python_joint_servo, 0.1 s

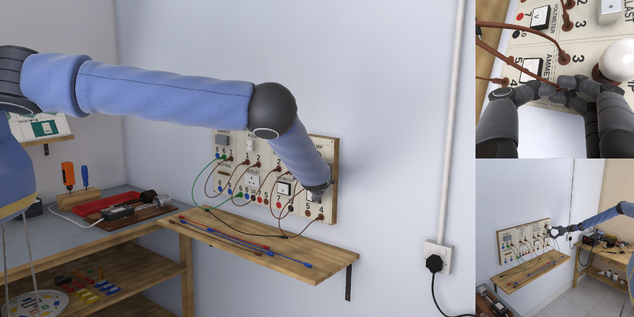R joints 63 81 -98 80 16 9 96, 869 -794 1074, 94 15 -32, 33 -8 94, 0, tips 0 -9 156, 15 13 158, -15 0 156. Torso joints 887. Base. Camera -831 -1059 1577, 92 31 -24, 32 -95 -1
arm.servo_j([1.108, 1.410, -1.709, 1.399, 0.279, 0.151, 1.674])
arm.gripper.move(0.000)
arm.move_thumb(0.000, -0.009, 0.156)
arm.move_index(0.015, 0.013, 0.158)
arm.move_middle(-0.015, 0.000, 0.156)
torso.move(0.887)
base.move(0.000, 0.000, 0.000)

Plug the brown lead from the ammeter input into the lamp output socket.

arm.servo_j([1.105, 1.416, -1.706, 1.406, 0.280, 0.150, 1.672])
arm.move_thumb(0.000, -0.011, 0.156)
arm.move_index(0.015, 0.014, 0.158)
arm.move_middle(-0.015, 0.001, 0.156)
base.move(0.000, 0.000, 0.001)
